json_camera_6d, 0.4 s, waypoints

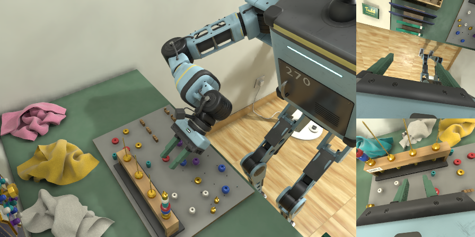R -26 120 803, -64 75 16, -57 -60 57, 37. L 390 93 456, 0 70 72, -57 -59 58, 110. Base. Camera 743, 0 -70 -72
{"right": {"position": [-0.026, 0.120, 0.803], "rotation": [-0.523, -0.269, -0.809, -0.567, -0.599, 0.566], "gripper": 0.037}, "left": {"position": [0.390, 0.093, 0.456], "rotation": [-0.825, 0.405, -0.396, -0.566, -0.591, 0.575], "gripper": 0.110}, "base": [0.000, 0.000, 0.000]}

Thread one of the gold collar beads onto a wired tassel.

{"right": {"position": [0.054, 0.151, 0.795], "rotation": [-0.689, -0.029, -0.724, -0.570, -0.596, 0.566], "gripper": 0.037}, "left": {"position": [0.390, 0.093, 0.456], "rotation": [-0.825, 0.404, -0.396, -0.566, -0.591, 0.575], "gripper": 0.110}, "base": [0.000, 0.000, 0.000]}
